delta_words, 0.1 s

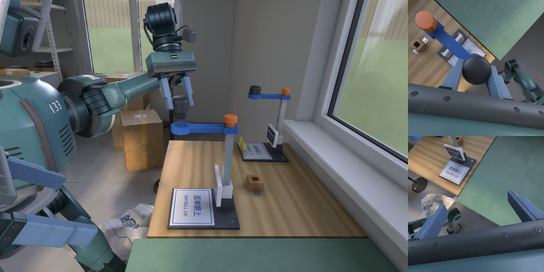R -160 195 226, 53 67 51, 68 3 -74, 110. L -53 157 554, 25 90 -35, -84 2 -54, 44. Base. Camera 478, 2 40 92, 100 -4 0

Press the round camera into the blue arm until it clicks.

R right 0 L right 1 down 1 close 10 B500500500
